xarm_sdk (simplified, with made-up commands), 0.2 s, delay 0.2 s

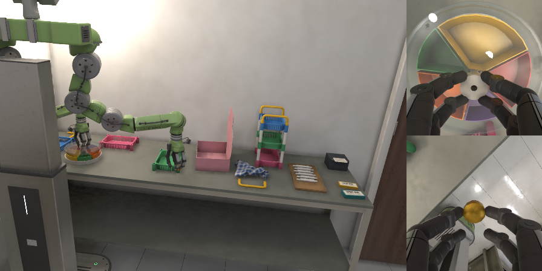R 220 -573 905, 0 0 -100, -67 -74 0, 28, tips 18 -21 147, 18 22 147, -18 22 146, -18 -21 146. L 488 72 852, 0 1 -100, 48 88 1, 17, tips 19 16 146, 18 -17 146, -18 -15 146, -18 14 145. Base. Camera -1231 -851 1635, 93 9 -35, 12 -99 5
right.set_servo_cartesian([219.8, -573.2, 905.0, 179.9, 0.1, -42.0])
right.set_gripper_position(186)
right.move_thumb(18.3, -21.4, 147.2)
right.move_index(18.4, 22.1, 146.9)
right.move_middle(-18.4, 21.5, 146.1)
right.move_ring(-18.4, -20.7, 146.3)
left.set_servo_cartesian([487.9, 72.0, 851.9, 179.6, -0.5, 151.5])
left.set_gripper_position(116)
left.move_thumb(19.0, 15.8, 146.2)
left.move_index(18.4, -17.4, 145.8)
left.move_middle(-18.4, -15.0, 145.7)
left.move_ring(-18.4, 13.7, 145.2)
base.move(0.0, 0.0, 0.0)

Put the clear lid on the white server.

right.set_servo_cartesian([219.8, -573.4, 904.9, 180.0, 0.2, -42.0])
right.set_gripper_position(82)
right.move_thumb(18.3, -19.0, 146.6)
right.move_index(18.4, 18.9, 146.0)
right.move_middle(-18.4, 21.6, 146.1)
right.move_ring(-18.4, -19.9, 146.2)
left.set_servo_cartesian([487.7, 72.3, 832.9, 179.6, -0.5, 151.5])
left.set_gripper_position(15)
left.move_thumb(16.6, -8.5, 134.1)
left.move_index(21.4, 16.5, 127.3)
left.move_middle(-14.4, 17.0, 127.7)
left.move_ring(-14.4, -15.3, 129.2)
